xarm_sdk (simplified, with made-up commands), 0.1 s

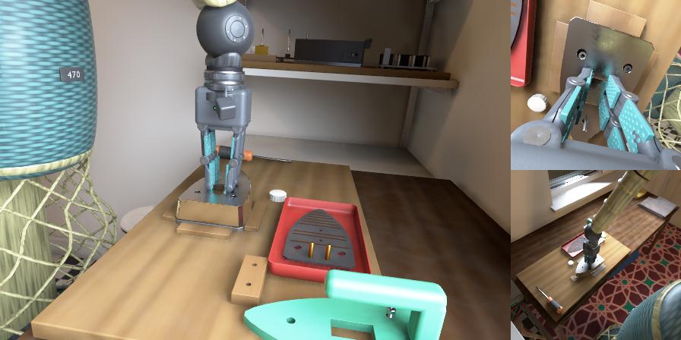R 570 -69 81, 1 0 -100, -99 -15 -1, 21. Camera 798 -593 280, -29 90 -31, 94 32 5
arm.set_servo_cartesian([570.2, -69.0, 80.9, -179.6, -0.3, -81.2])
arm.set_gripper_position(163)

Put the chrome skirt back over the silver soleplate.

arm.set_servo_cartesian([570.3, -66.1, 78.7, -179.5, 0.3, -81.1])
arm.set_gripper_position(2)
